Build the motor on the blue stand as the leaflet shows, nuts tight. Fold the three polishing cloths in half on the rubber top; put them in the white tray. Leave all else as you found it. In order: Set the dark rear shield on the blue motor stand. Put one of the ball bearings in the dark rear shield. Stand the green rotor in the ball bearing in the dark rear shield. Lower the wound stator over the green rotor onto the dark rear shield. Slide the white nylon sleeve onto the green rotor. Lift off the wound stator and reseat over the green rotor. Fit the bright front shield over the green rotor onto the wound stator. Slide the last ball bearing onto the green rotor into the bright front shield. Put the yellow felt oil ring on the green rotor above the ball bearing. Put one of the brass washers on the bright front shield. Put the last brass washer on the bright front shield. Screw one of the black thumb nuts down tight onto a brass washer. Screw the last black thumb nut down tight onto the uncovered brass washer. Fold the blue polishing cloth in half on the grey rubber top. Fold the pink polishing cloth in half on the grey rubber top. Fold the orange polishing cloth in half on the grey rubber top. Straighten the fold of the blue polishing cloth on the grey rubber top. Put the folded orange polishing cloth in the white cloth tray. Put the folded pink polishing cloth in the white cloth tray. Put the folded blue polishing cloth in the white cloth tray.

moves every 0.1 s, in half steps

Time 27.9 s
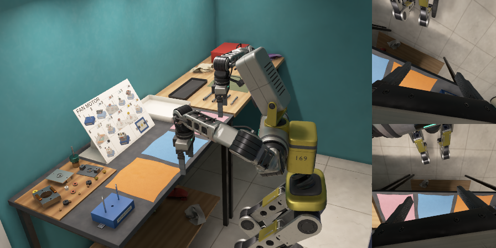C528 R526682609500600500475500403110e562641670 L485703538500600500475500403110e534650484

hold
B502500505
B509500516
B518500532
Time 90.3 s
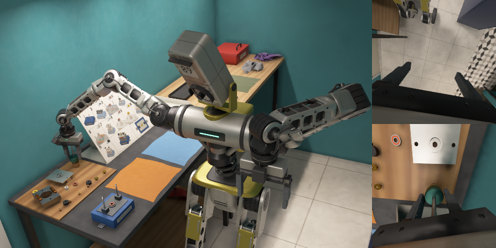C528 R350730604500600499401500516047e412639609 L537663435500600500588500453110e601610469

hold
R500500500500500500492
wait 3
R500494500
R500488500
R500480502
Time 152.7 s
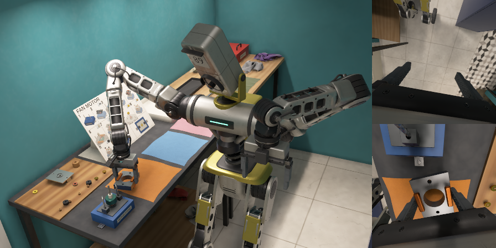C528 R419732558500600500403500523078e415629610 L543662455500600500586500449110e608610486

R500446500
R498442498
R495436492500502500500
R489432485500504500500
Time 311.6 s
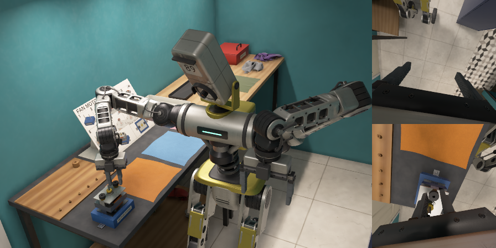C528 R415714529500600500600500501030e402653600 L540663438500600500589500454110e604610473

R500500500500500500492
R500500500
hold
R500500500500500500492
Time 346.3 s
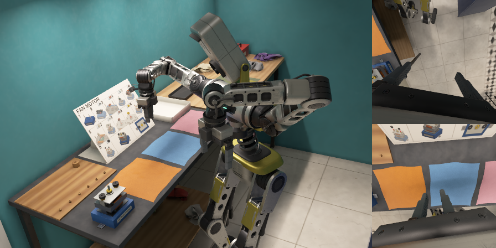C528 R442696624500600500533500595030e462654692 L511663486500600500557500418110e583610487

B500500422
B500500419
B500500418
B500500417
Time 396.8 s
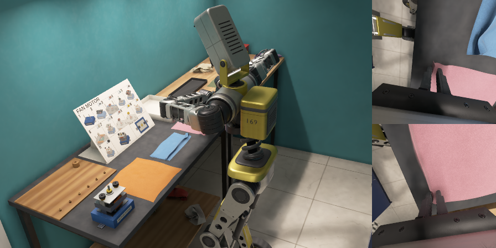C528 R532743710499600500413499550012e598660713 L508743667499600501413498550013e467675609

R492502505500500502494 L492502503500500500494
R489502507500498500494 L488502505500500500494
R489502507 L487502507
R492502505 L490502505500498500495
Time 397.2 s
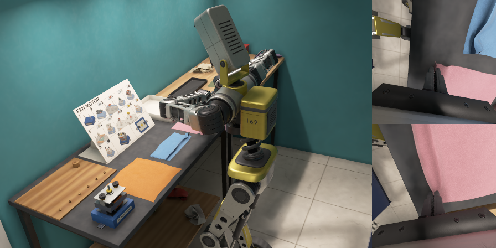C528 R530743711500600500413500549004e597660714 L506743668499600501413498550003e467675609

hold
L498502500500500500500
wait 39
R498494504 L498494500
R496484504 L498484502
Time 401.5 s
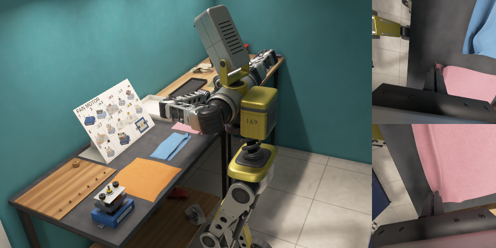C528 R530742711499600500413499549004e597660714 L506743668499600501413498549003e467675609

R496476504 L498476502502500498500
R496474502 L496474502
R494472503 L492472503502500498500e492478499
R489468507 L489468507e490478495
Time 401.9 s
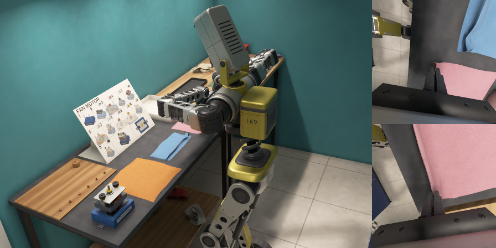C528 R528737712499600500413499549004e598660713 L505737669500600502413498549003e465671608

R485468509 L485466509502500498500e490484495
R481468512 L481468510502500496500e489484493
R475468514 L475468514e491484493
R470468518 L471468516502500498500
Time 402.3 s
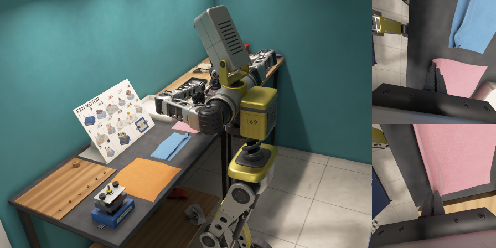C528 R524730714499600500413499549004e596660714 L501730671502600504413499549003e463668607

R466470519 L466472517504500498500
R464474521 L462476519504500498500
R460480523 L460480521504500498500
R462486523 L460484521504500498500
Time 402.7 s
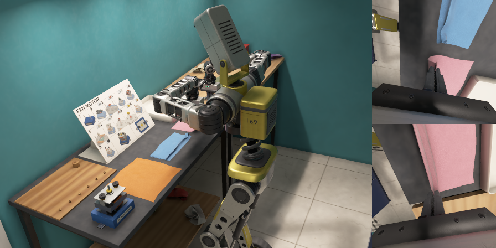C528 R516724719499600500413499549004e589663717 L493724676503600507413499549003e461666606

R477492514 L475492514
R492498505 L492498505
L500500500
hold
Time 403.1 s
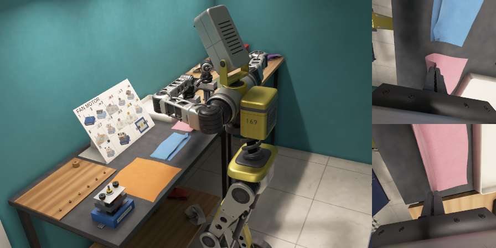C528 R513723721499600500413499549004e586664719 L489723677504600508413499549003e461665606

hold
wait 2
R494502505 L492502503500500498500
R485504511 L483504509502500498500
R475506516 L473506514502500498500
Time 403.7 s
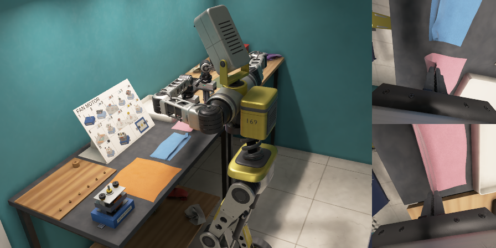C528 R512723722499600500413499549004e584664719 L488723678504600509413499549003e461666606

R466506519e467506509 L466508517504500496500
R464508521e463504509 L464508519504500496500
R464508521e459502509 L462508519504500496500
R466512521500502498500e461506507 L464512519506500498500
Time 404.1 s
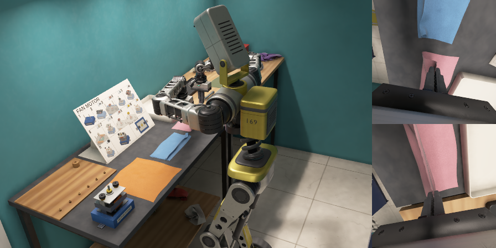C528 R504725726499600500413500549004e576665721 L480725683507599512413500549003e461668606

R466514521e463510505 L466516517506500498500
R470520520 L467520515504500498500
R472526518 L471524516504500496500
R479530514 L477528512
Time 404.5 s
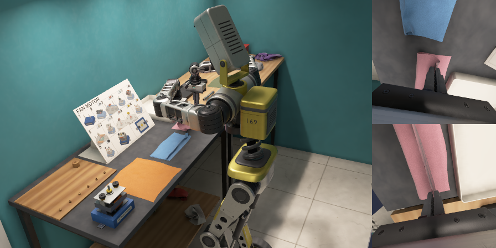C528 R497729730500600500413500550004e569668722 L473729686509598516413500549003e462671606

R483530511 L481530509502500498500
R487530509 L485530507502500500500
R491528507 L488526505502500500500
R493522507 L492522503
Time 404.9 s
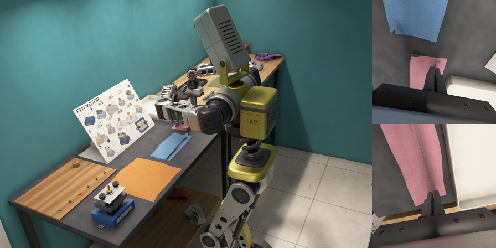C528 R494735732500600500413500550004e565670722 L470735688510598517413500549003e464674607

R496516506 L492518503
R498512504 L494512502502500500500
R500508502 L498508500
hold
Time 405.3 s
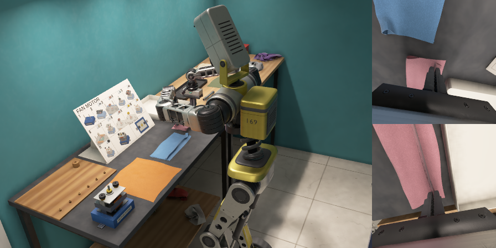C528 R493738732500600500413500550004e563671722 L469738689510598519413500549003e464676607

hold
hold
R506502498 L502500496
R510502497 L506502495
R512504495 L511504493
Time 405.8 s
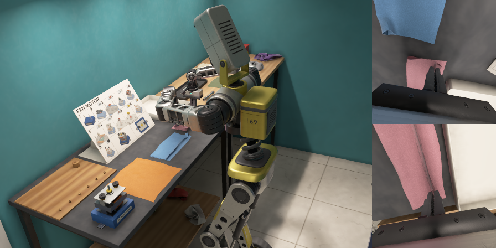C528 R494739732500600500413500550004e564671722 L470739688510598519413500550003e464676606

R512504497 L509504493
L504502494
R504502500500500500517 L500502498498500500517
R502500500 L498500500
